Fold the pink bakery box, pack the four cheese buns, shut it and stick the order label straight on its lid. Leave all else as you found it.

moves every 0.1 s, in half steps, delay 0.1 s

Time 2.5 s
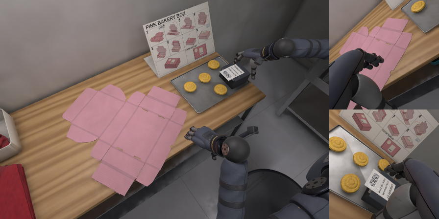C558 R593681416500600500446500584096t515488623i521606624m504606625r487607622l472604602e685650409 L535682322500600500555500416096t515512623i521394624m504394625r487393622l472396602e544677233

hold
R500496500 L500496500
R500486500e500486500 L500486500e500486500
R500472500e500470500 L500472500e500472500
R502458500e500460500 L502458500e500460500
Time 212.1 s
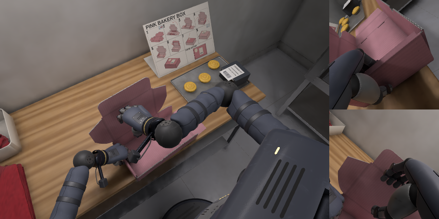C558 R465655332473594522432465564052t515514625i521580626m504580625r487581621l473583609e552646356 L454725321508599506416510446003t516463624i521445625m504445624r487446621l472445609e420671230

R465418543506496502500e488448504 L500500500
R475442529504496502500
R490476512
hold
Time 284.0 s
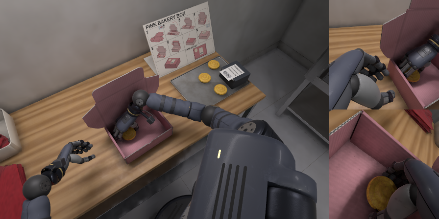C558 R454727356500600500418500442077t515501624i521592626m504592625r488592622l472594607e549688356 L426691320563571531544500410029t515475624i521431625m504431625r488431622l473429610e421672205

R502454498
R506434490
R512422484l500499501
R525420481
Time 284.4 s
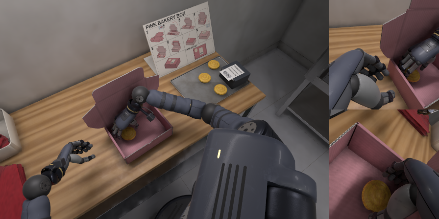C558 R455718355500600500418500442077t515501624i521592626m504592625r488592622l472594607e549686358 L426691320563571531544500410029t515475624i521431625m504431625r488431622l473429610e421672205

R539424483500502500500
R560448502498510500500l500501500
R581474524498516500500
R595492539500518500500
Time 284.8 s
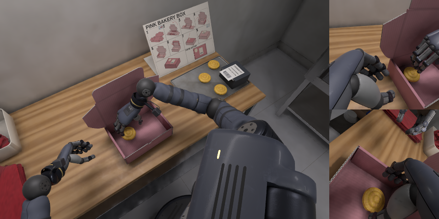C558 R465703353499600500416500446077t515501624i521592626m504592625r488592622l473593608e561682363 L425691319564571531544500410029t515475624i521431625m504431625r488431622l473429610e421672205

R599496543500518498500
R599498545498520498500e608474495
R599498545498520500500e608468489
R599498543500518500500
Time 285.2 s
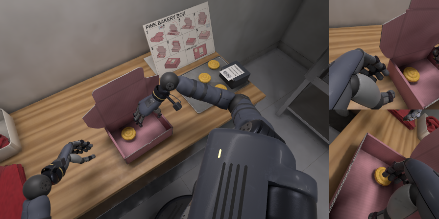C558 R487702363499600500409499459077t515501624i521592626m504592625r488592622l473593608e585676362 L426691320563571531544500410029t515475624i521431625m504431625r488431622l473429610e421672205

R597498545500518498500
R593498551500520498500
R586500557500522498500e575470468
R578502566500522498500
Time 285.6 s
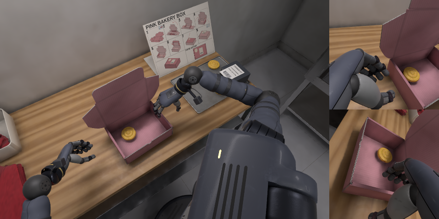C558 R507701373499600500404499473077t515501624i521592626m504592625r488592622l473593608e605666357 L426691320563571531544500410029t515475624i521431625m504431625r488431622l473429610e421672205

R570504576500524498500
R564506584500524498500
R561508588500524498500
R559508590500526500500
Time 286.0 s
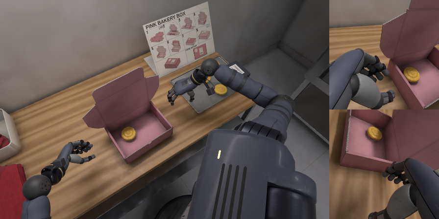C558 R522702390500600500400500490077t515501624i521592626m504592625r488592622l473593608e611667352 L426691320563571531544500410029t515475624i521431625m504431625r488431622l473429610e421672205

R559506590500526500500
R559506590500526498500
R559506590502524498500
R557506590502524498500
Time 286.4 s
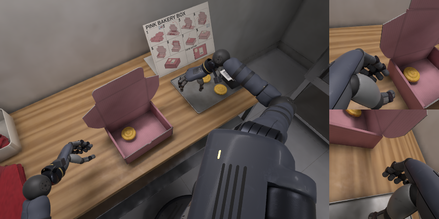C558 R535703410500600499400500510077t515501624i521592626m504592625r488592622l473593608e611666352 L426691320563571531544500410029t515475624i521431625m504431625r488431622l473429610e421672205

R557506590500526500500
R557506590500526500500
R557504590502526498500e487474526
R557504590502526498500
